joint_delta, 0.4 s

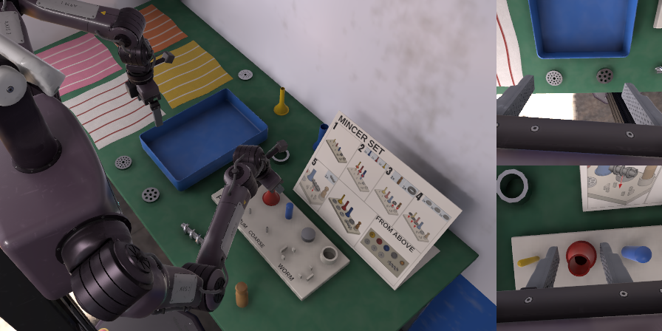R joints 26 -3 -44 72 -1 -72 39, 575 53 97, 42 4 -91, 11 -99 0, 50. L joints -21 105 12 126 -74 6 132, 351 361 262, 0 0 -100, 0 -100 0, 110. Torso joints 874. Base. Camera 97 -603 1267, 31 51 -80, 85 -53 -1

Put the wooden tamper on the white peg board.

R462534499642504411501505
